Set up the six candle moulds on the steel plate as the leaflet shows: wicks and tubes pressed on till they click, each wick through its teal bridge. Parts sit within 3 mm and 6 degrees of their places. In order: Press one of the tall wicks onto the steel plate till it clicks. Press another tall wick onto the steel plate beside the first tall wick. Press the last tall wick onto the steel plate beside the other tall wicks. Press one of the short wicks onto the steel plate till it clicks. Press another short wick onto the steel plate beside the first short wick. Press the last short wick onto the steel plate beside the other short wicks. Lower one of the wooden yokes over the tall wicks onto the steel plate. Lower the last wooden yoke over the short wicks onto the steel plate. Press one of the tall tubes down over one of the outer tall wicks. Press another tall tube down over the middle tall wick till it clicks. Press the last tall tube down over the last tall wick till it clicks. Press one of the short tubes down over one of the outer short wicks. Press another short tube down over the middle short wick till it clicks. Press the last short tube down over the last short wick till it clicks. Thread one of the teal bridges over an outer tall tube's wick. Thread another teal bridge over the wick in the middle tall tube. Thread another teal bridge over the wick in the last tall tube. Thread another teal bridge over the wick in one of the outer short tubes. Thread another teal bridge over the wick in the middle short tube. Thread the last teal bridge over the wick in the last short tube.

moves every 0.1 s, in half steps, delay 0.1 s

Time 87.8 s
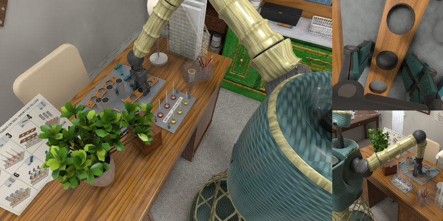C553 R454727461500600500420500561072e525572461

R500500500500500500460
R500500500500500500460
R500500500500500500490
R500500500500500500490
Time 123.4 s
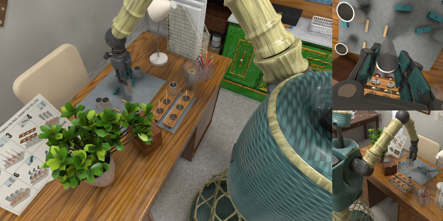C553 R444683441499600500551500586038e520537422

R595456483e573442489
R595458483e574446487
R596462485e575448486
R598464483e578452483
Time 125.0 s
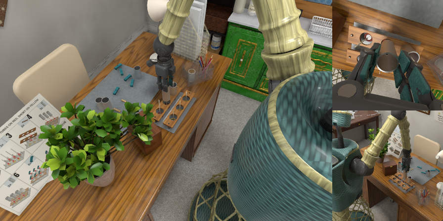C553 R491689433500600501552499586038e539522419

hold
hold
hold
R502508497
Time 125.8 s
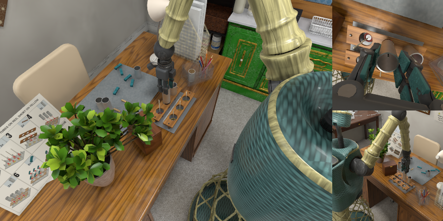C553 R491693432500600501551499586038e535524419

R501510498
R501508498
R500508500
R500506500
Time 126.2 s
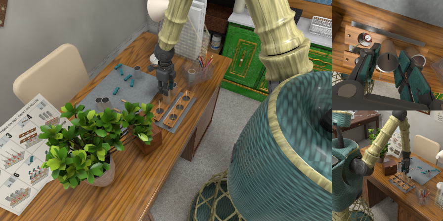C553 R492696432500600501551499586038e533525420

hold
hold
hold
R500510500
R500524500
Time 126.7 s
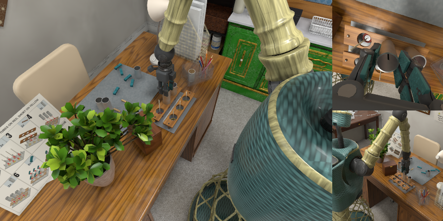C553 R492696432500600501551499586038e532526420

R500528500
R500526500
R500520500
R500514500
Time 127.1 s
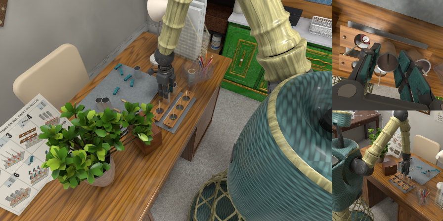C553 R492702432500600501551499586038e527530421

R500508500
R500506500
R501504498
hold
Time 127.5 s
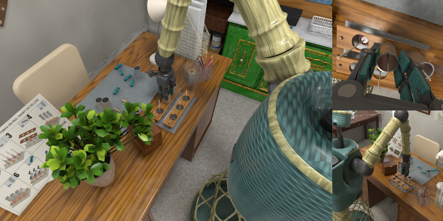C553 R492704433500600501551499586038e525532421

hold
hold
R500504500
R500510500
R500514500
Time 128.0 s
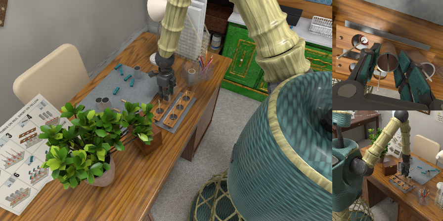C553 R492705432500600501551499586038e524532421

R500518500
R500520500
hold
hold
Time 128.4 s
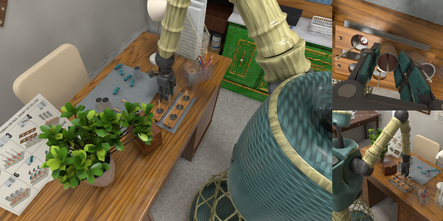C553 R492705433500600501551499586038e524533422

hold
R498514499
R498508499
R498504499
R498502499
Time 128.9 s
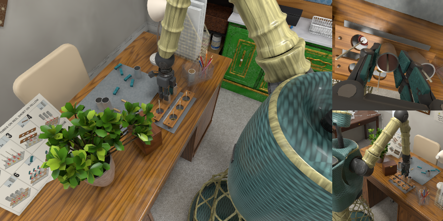C553 R492705433500600501551499586038e524533421

hold
hold
R498498499
R498496499
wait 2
R498496499500500500516
hold
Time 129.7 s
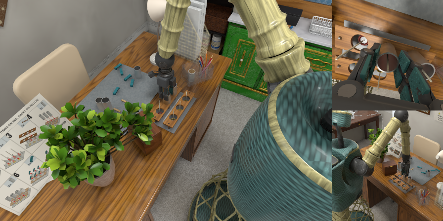C553 R492705433500600501551499586038e524532421

hold
R501498498
R501490498
R500474500
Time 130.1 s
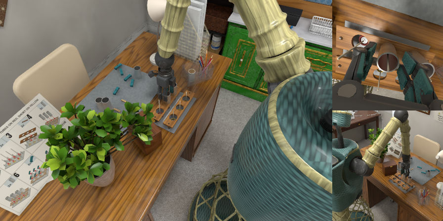C553 R492705432500600501551499586054e524532421

R488456498
R468440495
R441442491e531478494
R413460490e502498497
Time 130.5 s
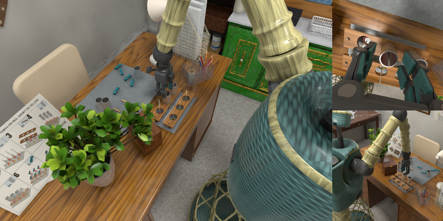C553 R489696432500600501551499586054e531526419

R395478488498500499504e472514493
R389492486
R389500486
R390504487
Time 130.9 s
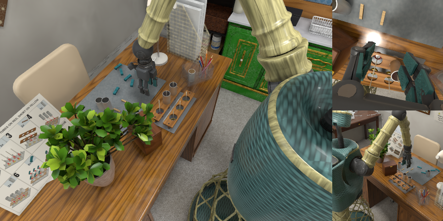C553 R470690430500600501551499586058e526528417

R390506487
R389510486
R389510486
R392512485
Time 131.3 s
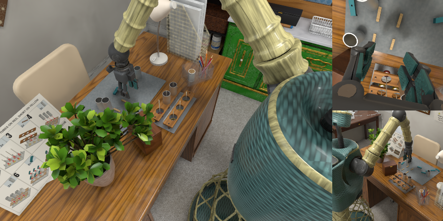C553 R446691427501600501551499586058e514537414

R396514486
R402516488e452554500
R423516490e462548503
R453516495e474534500
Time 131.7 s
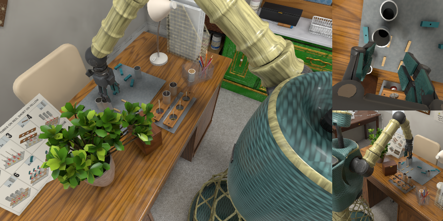C553 R420694423501600500551499586058e501549412

R477510497e486518499
Re496506499
R499500502499500502500
hold
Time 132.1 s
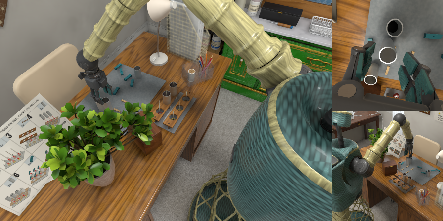C553 R413696423501600500551499586058e498554412

hold
hold
R501508498
R501516498
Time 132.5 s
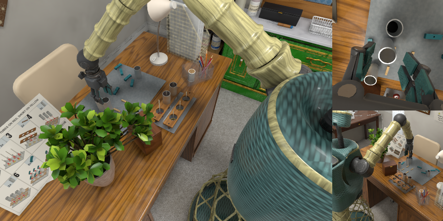C553 R413696423500600500551500586058e498554412

R500530500
R500536500
R501532498
R501520498
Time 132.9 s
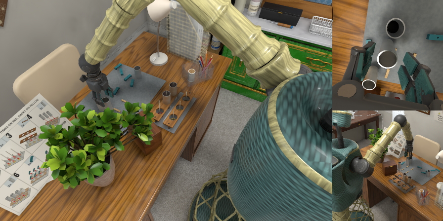C553 R413702423500600500551500586058e495557413

R501510498
R500502500
hold
R500498500500500500460
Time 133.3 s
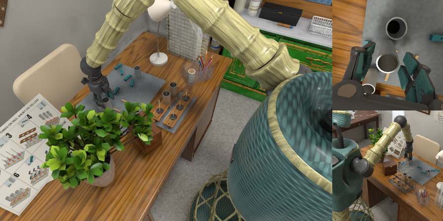C553 R413705423500600500551500586058e494559413

R501498498500500500460
R501500498500500500460
R500500500500500500460
hold
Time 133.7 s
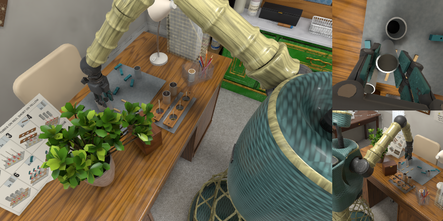C553 R414705423500600500551500586039e494559413

hold
R503484500
R508466499
R534446496
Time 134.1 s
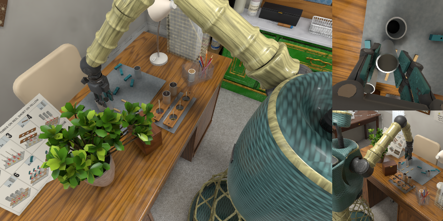C553 R414705423500600500551500586039e495558413

R562434493
R580432492
R589438491
R593446492
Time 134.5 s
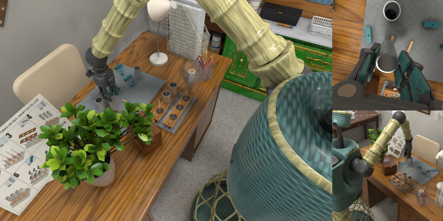C553 R423693422500600500551500586039e505544412

R596448492
R597450490
R599450492
R599454492
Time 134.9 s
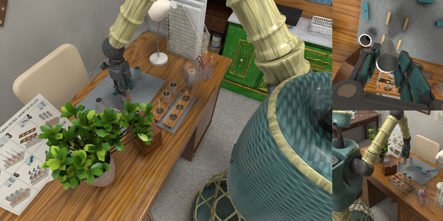C553 R443681420499600500551500586039e521529410

R599456492
R601460491501500498500e583448492
R601466491
R586480492
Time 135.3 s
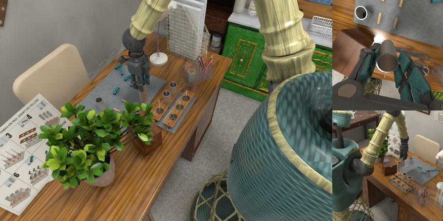C553 R464672419499600500551500586039e539517408

R569500494
R538534497
R514564498
R500580500
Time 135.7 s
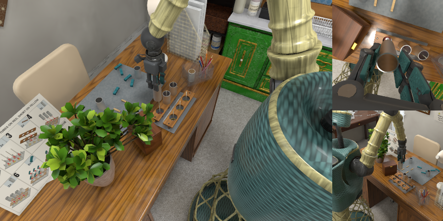C553 R482671417499600500551500586039e547513407

R498580499
R501560498
R501534498
R501514498
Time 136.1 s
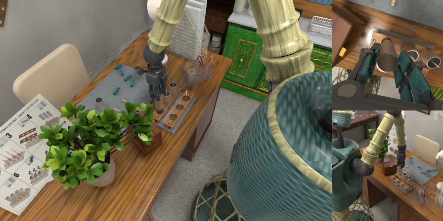C553 R482686417501600500552500586039e532521409

R500504500
hold
hold
hold
R501506498
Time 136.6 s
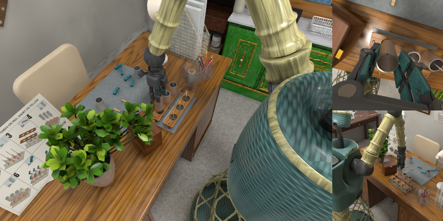C553 R482690417500600500551500586039e530522409

R502516497
R502522497
R501520498
R500514500
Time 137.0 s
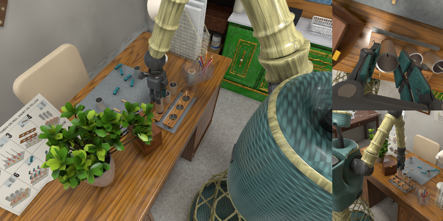C553 R483693417500600500551500586039e527524409

R500510500
R501510498
R501512498
R500512500
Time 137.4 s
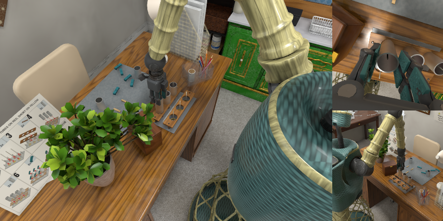C553 R483695417500600501551499586039e525525409

hold
hold
hold
R500504500
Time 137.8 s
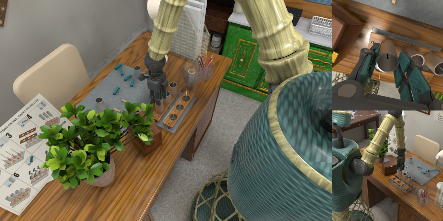C553 R482695417500600501551499586039e525525409

R500494500
R500478500
R501466498
R501474498
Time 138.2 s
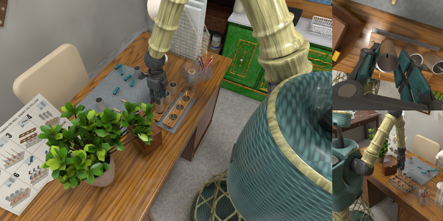C553 R482692417500600500551500586038e527524409

R500490497
hold
hold
hold
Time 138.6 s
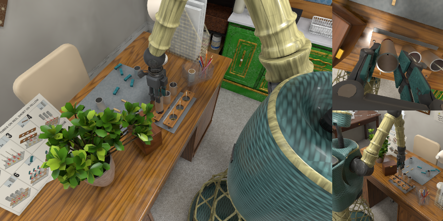C553 R482690417500600500551500586038e530522408

hold
R500498500
R500504500
R501510498
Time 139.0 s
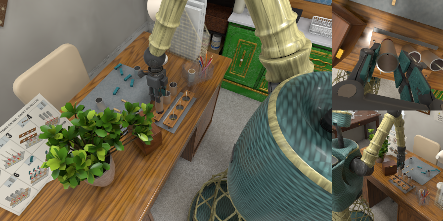C553 R482690417500600500551500586038e530522408

R502516497
R501518498
R500516500
R500512500
